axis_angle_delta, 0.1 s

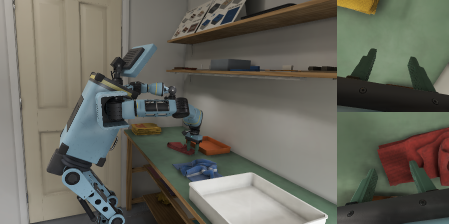R 599 -97 820, -3 5 -100, -36 93 6, 58. L 644 373 983, 1 -2 -100, 100 1 1, 58. Base. Camera -155 -1409 1341, 39 90 -17, 92 -39 4

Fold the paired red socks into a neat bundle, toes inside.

right position: 0.0 0.0 -0.7
left position: 0.0 0.0 0.0
base: 0.0 0.0 0.0
